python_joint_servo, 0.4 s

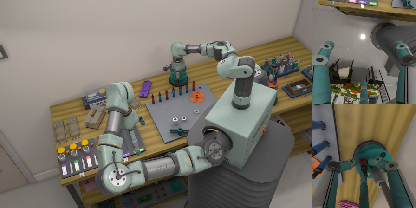R joints 72 43 -85 55 101 -85 97, 611 -445 82, 10 -11 -99, 52 -84 14, 25, tips 0 -21 146, 17 10 146, -18 10 146. L joints 129 62 -91 120 -109 139 -79, 338 302 463, 0 0 -100, 0 -100 0, 142, tips 0 82 147, 71 -41 147, -71 -41 147. Torso joints 427. Base. Camera -240 797 1429, 45 -52 -73, -81 -58 -8
right.servo_j([1.259, 0.758, -1.487, 0.963, 1.757, -1.490, 1.694])
right.gripper.move(0.025)
right.move_thumb(0.000, -0.021, 0.146)
right.move_index(0.017, 0.010, 0.146)
right.move_middle(-0.018, 0.010, 0.146)
left.servo_j([2.248, 1.074, -1.585, 2.095, -1.911, 2.427, -1.383])
left.gripper.move(0.142)
left.move_thumb(0.000, 0.082, 0.147)
left.move_index(0.071, -0.041, 0.147)
left.move_middle(-0.071, -0.041, 0.147)
torso.move(0.427)
base.move(0.000, 0.000, 0.000)

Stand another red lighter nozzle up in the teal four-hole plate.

right.servo_j([1.279, 0.772, -1.486, 0.990, 1.771, -1.519, 1.714])
right.gripper.move(0.028)
right.move_thumb(0.000, -0.022, 0.146)
right.move_index(0.019, 0.011, 0.146)
right.move_middle(-0.019, 0.011, 0.146)
base.move(0.000, 0.000, 0.001)
